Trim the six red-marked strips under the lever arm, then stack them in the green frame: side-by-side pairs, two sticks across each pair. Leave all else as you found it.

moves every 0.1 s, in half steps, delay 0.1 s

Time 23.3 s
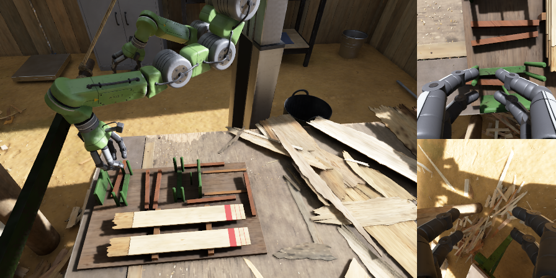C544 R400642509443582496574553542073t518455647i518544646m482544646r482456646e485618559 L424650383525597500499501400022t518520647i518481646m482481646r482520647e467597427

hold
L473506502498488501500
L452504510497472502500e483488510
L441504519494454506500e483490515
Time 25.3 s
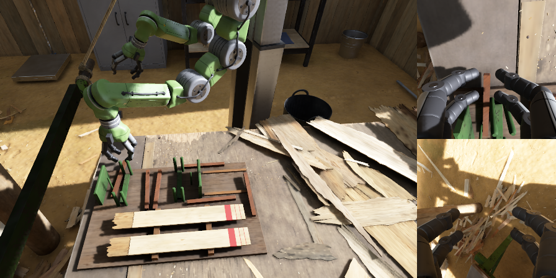C544 R400642509443582496574553542073t518455647i518544646m482544646r482456646e485618559 L420665402500600500600500499022t518520647i518481646m482481646r482520647e481621441

hold
L496522498500500500500
L497536499
L499538498
L498530497
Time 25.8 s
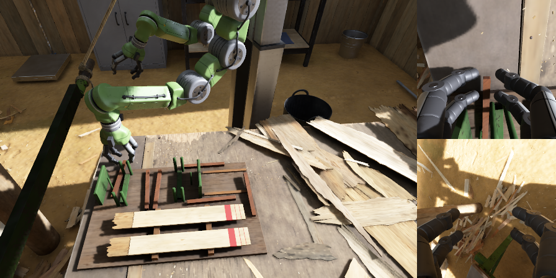C544 R400642509443582496574553542073t518455647i518544646m482544646r482456646e485618559 L420669402500600500600500499022t518520647i518481646m482481646r482520647e481623441

L498520497
hold
hold
Lt500497500i500502501m500502501r500496500
Lt500495500i500504501m500504501r500494500
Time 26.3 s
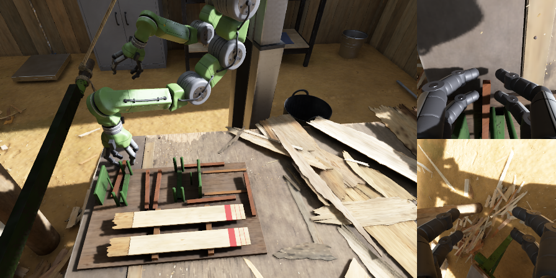C544 R400642509443582496574553542073t518455647i518544646m482544646r482456646e485618559 L420671402500600500600500499022t518519647i518481646m482481646r482520647e481624442

Lt500495500m500505500
Lt500495500i500506500m500506500r500494500
Lt500495500i500506500m500506500r500494500
Lt500498500i500504499m500503499r500497499
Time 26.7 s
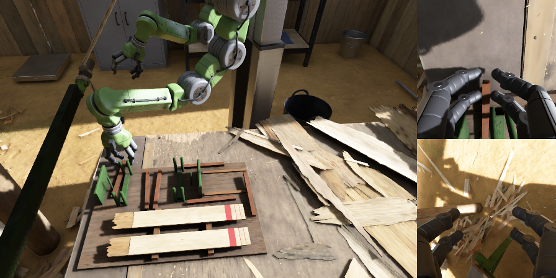C544 R400642509443582496574553542073t518455647i518544646m482544646r482456646e485618559 L420671402500600500600500499011t518513647i518486647m482486647r482513647e481624442

Lt500496498i500507497m500508497r500492497
Lt500493496i500512494m500513493r500487493
L497506499t500491495i500514493m500516492r500484492
L497504507m500516493
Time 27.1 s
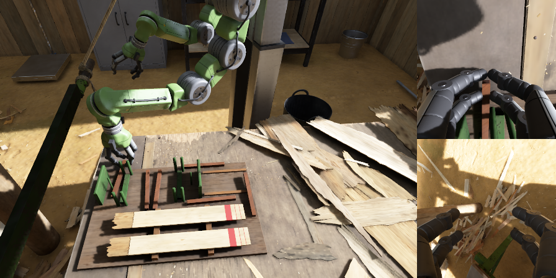C544 R400642509443582496574553542073t518455647i518544646m482544646r482456646e485618559 L420671402500600500600500499000t518508644i518495644m482488646r482511646e481624442

L497504514t500497499i500504498m500512495r500488495
L497504511t500503502i500497502m500504499r500496499
Li500496502
Lt500502500i500497501
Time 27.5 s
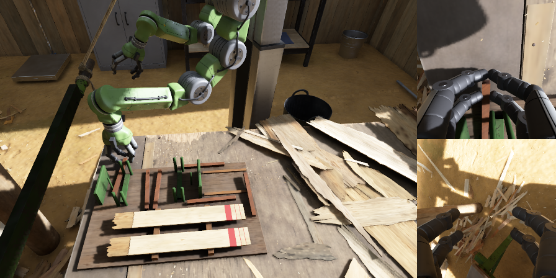C544 R400642509443582496574553542073t518455647i518544646m482544646r482456646e485618559 L420671405500600500600500499000t518509645i518494644m482488646r482512646e482624443

Lt500497498i500504498m500510496r500490496
Lt500494497i500508496m500513494r500487494
Lt500499499i500503498m500508496r500492496
Lt500507502i500492502m500499499r500502499
Lt500512502i500485503m500492500r500508500
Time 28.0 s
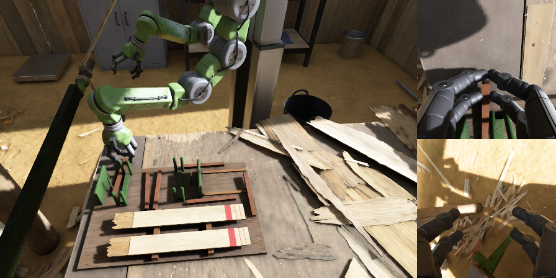C544 R400642509443582496574553542073t518455647i518544646m482544646r482456646e485618559 L420671405500600500600500499000t518508644i518495644m482488646r482511646e482624443

Lt500511502m500491501r500509501
Lm500492501r500508501
Lm500496501r500504501
Li500498500m500499500r500501500
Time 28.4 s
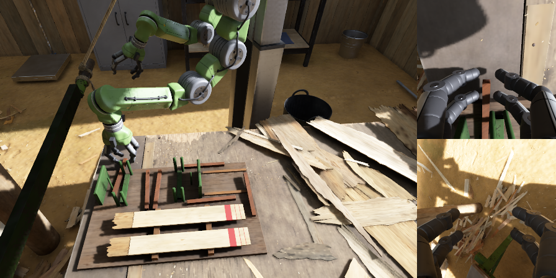C544 R400642509443582496574553542073t518455647i518544646m482544646r482456646e485618559 L420671405500600500600500499022t518520646i518482646m482480647r482519647e482624443

L498504497
L498492492
L497480488
L495472480
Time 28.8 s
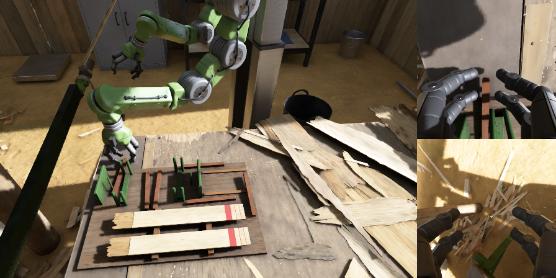C544 R400642509443582496574553542073t518455647i518544646m482544646r482456646e485618559 L420669404500600500600500499024t518520647i518480646m482479647r482520647e482624443

L496476474
L496488474
L497502479
hold
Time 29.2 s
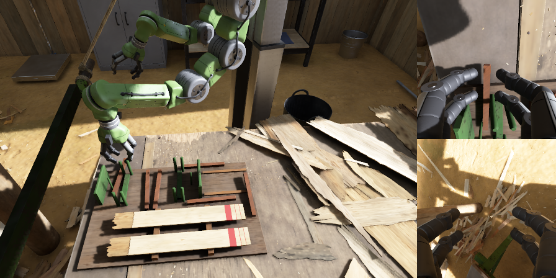C544 R400642509443582496574553542073t518455647i518544646m482544646r482456646e485618559 L420664400500600500600500499025t518520647i518480646m482479647r482520647e480621440

hold
hold
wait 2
L498522497t500498499i500503499m500503499r500497499
L497536499t500494499i500508498m500508498r500492498
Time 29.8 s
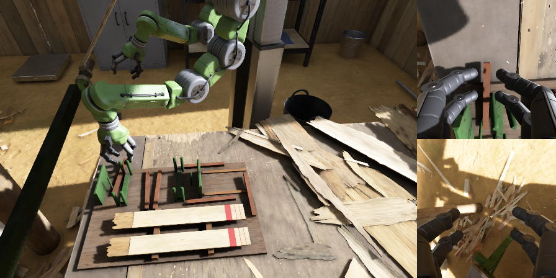C544 R400642509443582496574553542073t518455647i518544646m482544646r482456646e485618559 L420665399500600500600500499025t518520647i518480646m482479647r482520647e480621440

L497538499t500499500i500502500m500502500r500498500
L496530498t500496499i500506498m500506498r500494498
L498522497t500503501i500496501m500497501r500504501
L498512497
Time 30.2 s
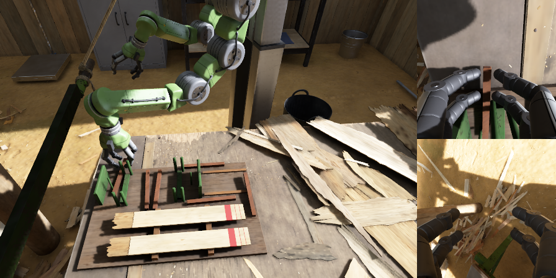C544 R400642509443582496574553542073t518455647i518544646m482544646r482456646e485618559 L420670400500600500600500499017t518517646i518484645m482484646r482516646e480623440

hold
Li500498501r500502501
Lt500497500i500502500m500502500r500498500
Lt500495500i500504500m500504500r500496500
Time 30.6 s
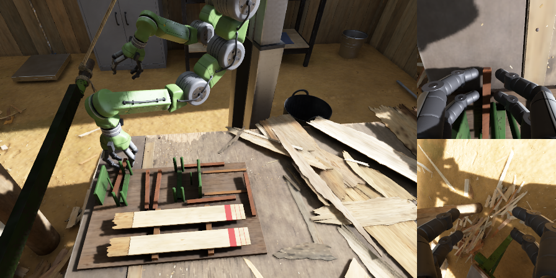C544 R400642509443582496574553542073t518455647i518544646m482544646r482456646e485618559 L420671400500600500600500499022t518519647i518481646m482482646r482519647e481623440

Lt500495500r500495500
Lt500495500i500504500m500504500r500495500
Lt500496500i500504500m500504500r500495500
Lt500499500i500501500m500501500r500499500
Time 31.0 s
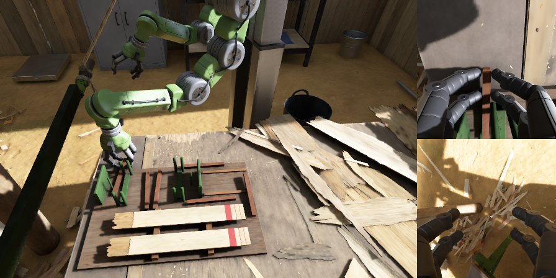C544 R400642509443582496574553542073t518455647i518544646m482544646r482456646e485618559 L420671400500600500600500499012t518513647i518485646m482486646r482514647e481623440

Lt500496498i500506498m500506498r500494498
Lt500492496i500512495m500512495r500488495
L498502497t500489495i500515493m500515493r500485493
L498482497
L498456497i500514494m500514494r500486494
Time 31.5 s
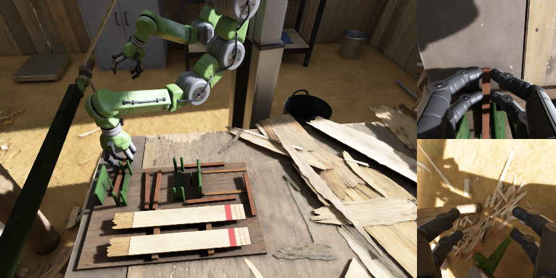C544 R400642509443582496574553542073t518455647i518544646m482544646r482456646e485618559 L420671400500600500600500499007t518511646i518488645m482488646r482512646e481623440

L496426498
L495408499
L491404512502498499500
L486416532
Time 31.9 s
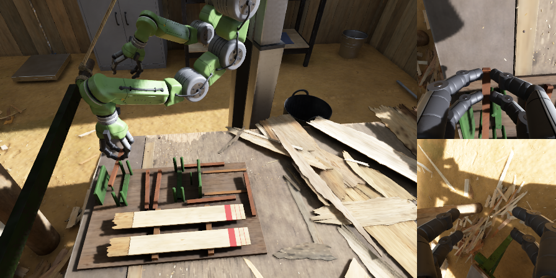C544 R400642509443582496574553542073t518455647i518544646m482544646r482456646e485618559 L420656400499600500600501499007t518511646i518488645m482488645r482511646e479618439

L477450563502496499500
L472488589499494498500
L470522597501494497500
L472544589502494499500
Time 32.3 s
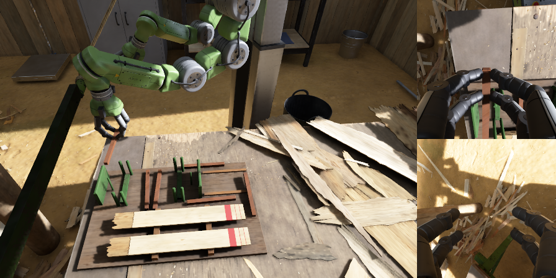C544 R400642509443582496574553542073t518455647i518544646m482544646r482456646e485618559 L417644412500600500600500502007t518511646i518488645m482488645r482511646e478611444

L477572567503494501500
L482592548501494502500
L487594533500494500500
L489582528
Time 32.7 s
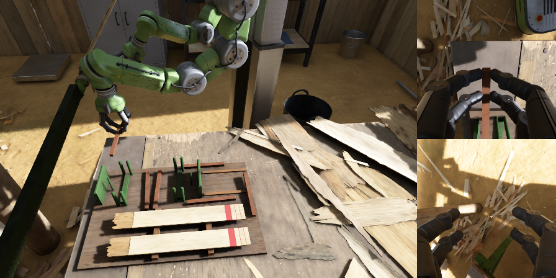C544 R400642509443582496574553542073t518455647i518544646m482544646r482456646e485618559 L412656428500600500600500506007t518511646i518488645m482488645r482511646e478621451

L492562519501498502500
L495544510501498502500
L497526502
hold
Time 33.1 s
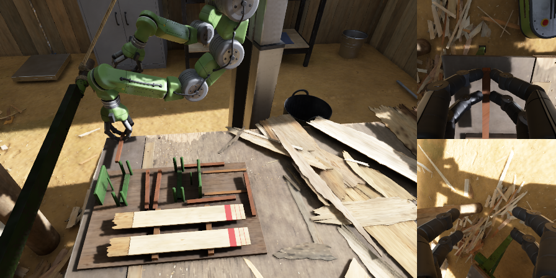C544 R400642509443582496574553542073t518455647i518544646m482544646r482456646e485618559 L411669432500600500600500509007t518511646i518488645m482488645r482511646e480628453

hold
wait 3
L497504499
hold
Le513464511
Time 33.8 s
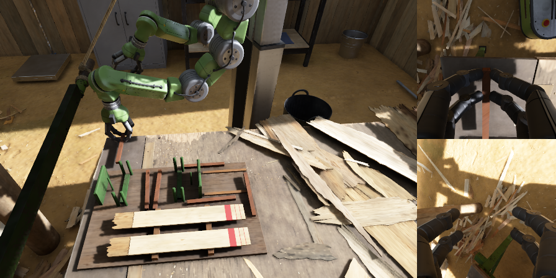C544 R400642509443582496574553542073t518455647i518544646m482544646r482456646e485618559 L411670432500600500600500509007t518511646i518488645m482488645r482511646e480628453

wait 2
L498508497
L498512497502502499500
L499518498
L497524499
